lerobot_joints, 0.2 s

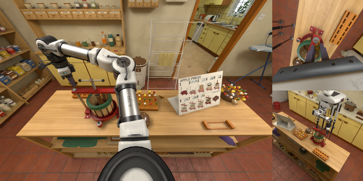R joints -2 109 -87 73 -73 98 -46, 687 389 308, 0 0 -100, 83 56 0, 19. Torso joints 671. Base. Head 0 44. Camera 252 0 667, 72 0 -69, 0 -100 0
{"j1.pos": -2.4, "j2.pos": 108.7, "j3.pos": -86.6, "j4.pos": 73.4, "j5.pos": -72.9, "j6.pos": 98.2, "j7.pos": -46.5, "grip.pos": 17, "t1.pos": 671.2, "forward.pos": 0.0, "left.pos": 0.0, "turn_left.pos": 0.0, "pan.pos": 0.0, "tilt.pos": 44.0}

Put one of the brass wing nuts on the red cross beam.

{"j1.pos": -3.1, "j2.pos": 108.2, "j3.pos": -87.0, "j4.pos": 74.0, "j5.pos": -73.2, "j6.pos": 97.6, "j7.pos": -45.4, "grip.pos": 0, "t1.pos": 671.2, "forward.pos": 0.0, "left.pos": 0.0, "turn_left.pos": 0.0, "pan.pos": 0.0, "tilt.pos": 44.0}
